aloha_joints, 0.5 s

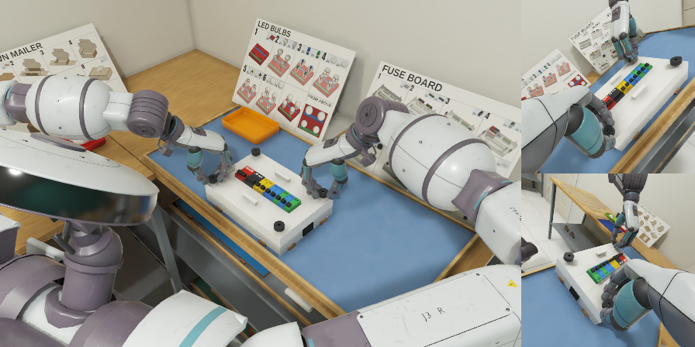R joints 136 52 -99 103 122 -62 -49, 700 -142 94, 0 -2 -100, -4 100 -2, 15, tips 22 40 152, 34 75 154, 9 75 154. L joints 146 61 -107 130 73 -55 41, 634 142 95, 1 2 -100, -82 57 1, 15, tips 21 -40 152, 33 -77 154, 9 -75 153. Torso joints 276. Camera -44 -398 824, 66 38 -65, 46 -89 -6
[2.540, 1.067, -1.867, 2.276, 1.272, -0.960, 0.715, 0.13, 0.021, -0.040, 0.152, 0.033, -0.077, 0.154, 0.009, -0.075, 0.153, 2.382, 0.911, -1.731, 1.798, 2.133, -1.087, -0.861, 0.12, 0.022, 0.040, 0.152, 0.034, 0.075, 0.154, 0.009, 0.075, 0.154, 0.276]

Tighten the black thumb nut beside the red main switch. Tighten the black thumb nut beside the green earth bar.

[2.439, 1.061, -1.772, 2.091, 1.871, -0.899, -0.352, 0.01, 0.023, -0.054, 0.148, 0.033, -0.071, 0.152, 0.009, -0.072, 0.151, 2.578, 0.987, -1.954, 2.034, 1.620, -0.785, 0.159, 0.00, 0.023, 0.056, 0.147, 0.033, 0.069, 0.152, 0.009, 0.068, 0.151, 0.276]
